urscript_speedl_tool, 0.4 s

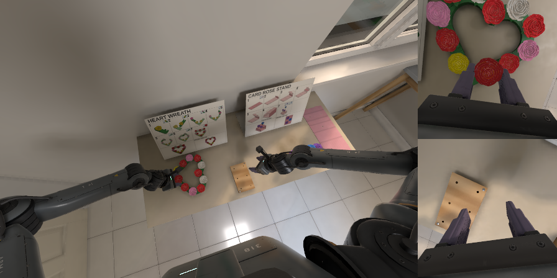R 258 785 155, -22 96 18, 63 0 77, 66. L -173 808 75, 28 95 10, 32 0 -95, 44. Base. Camera 893, 0 93 36, 100 0 0

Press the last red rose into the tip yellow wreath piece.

speedl(in_tool([0.000, 0.000, 0.000, 0.00, 0.00, 0.00]), a=5) # right
rq_move(77) # right
speedl(in_tool([-0.159, -0.030, -0.050, -0.10, 0.01, 0.35]), a=5) # left
rq_move(161) # left
set_base([0.000, 0.000, 0.000])
